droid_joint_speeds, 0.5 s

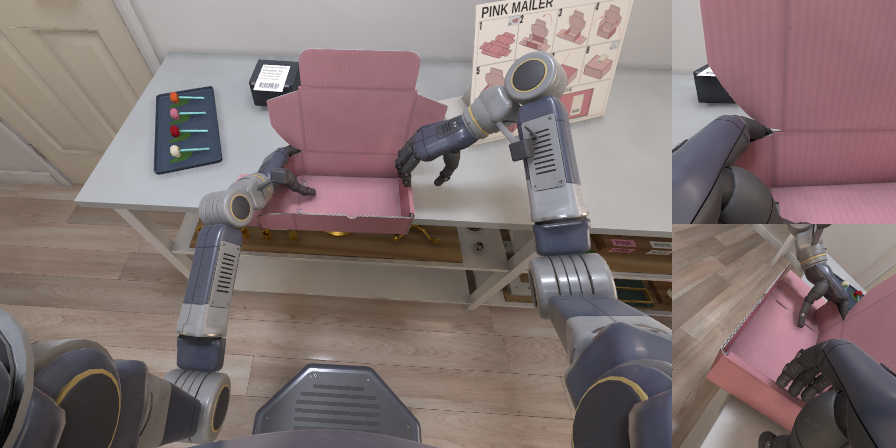R joints 27 52 -34 74 69 -106 -65, 514 -149 89, 0 1 -100, -2 100 1, 45, tips 15 16 125, 21 77 125, 4 76 124, -13 78 122, -27 80 109. L joints 8 9 -9 96 29 -44 17, 570 94 29, 35 -61 -71, -94 -23 -27, 70, tips 15 -4 125, 21 -88 125, 4 -89 125, -12 -90 122, -27 -92 108. Torso joints 477. Base. Camera 101 4 565, 53 3 -85, 5 -100 0

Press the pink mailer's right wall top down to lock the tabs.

[0.02, -0.04, -0.06, -0.05, -0.01, 0.08, -0.07, 0.52, 0.000, 0.000, 0.000, 0.000, 0.000, 0.000, 0.000, 0.000, 0.000, 0.000, 0.000, 0.000, 0.000, 0.000, 0.000, 0.00, 0.01, 0.00, -0.01, -0.01, 0.00, 0.01, 0.25, -0.001, -0.003, -0.001, 0.000, -0.002, 0.002, 0.000, 0.000, 0.000, 0.000, 0.000, 0.000, 0.000, 0.000, 0.000, -0.002, 0.000, 0.000, 0.000]
